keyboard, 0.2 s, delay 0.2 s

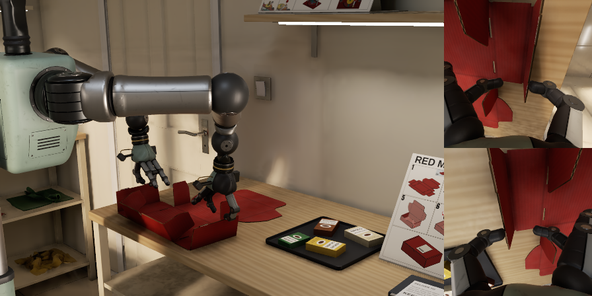R -23 610 1656, -9 99 12, -61 -15 78, 44, tips 0 -30 126, 23 101 130, 0 32 131, -23 102 129. L -278 611 1980, 10 99 -12, -60 16 78, 39, tips 0 26 125, 23 -103 129, 0 -31 130, -23 -103 129. Base. Camera 685, -1 24 97, 100 3 0

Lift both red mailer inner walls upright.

R> x5 thumb 0 -4 2 L> thumb 0 4 1
